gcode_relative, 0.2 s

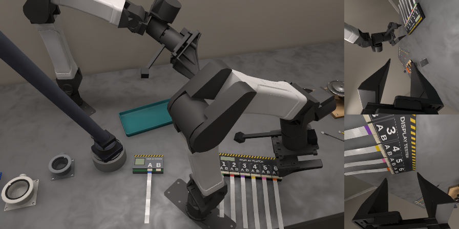R 294 -392 55, 24 -25 -94, 79 61 4, 75. L 274 -94 211, 19 -89 -41, 41 45 -79, 54. Camera -213 -459 675, 51 48 -72, 68 -73 0

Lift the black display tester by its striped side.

T2 G91 G1 X-26.4 Y-36.3 Z-5.7 A-1.7 B4.4 C-4.7 S54.0
